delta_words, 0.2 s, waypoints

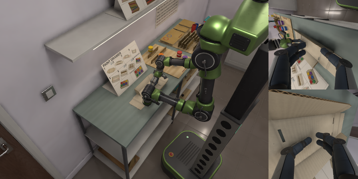R 136 1179 1119, -39 77 -51, -45 -64 -62, 11, tips 0 -13 143, 12 15 147, -12 15 147. L 111 1107 927, 29 67 68, -41 73 -54, 40, tips 0 29 145, 12 -28 146, -12 -28 147. Base. Camera 2062, -1 74 68, 100 2 0

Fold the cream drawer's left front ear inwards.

R right 4 down 14 near 4 tipnear 1 tipright 1 open 36t500464505i500500500m500500500 L left 19 down 42 away 14 cw 1 open 1t500500500i500501500m500501500 B500500500
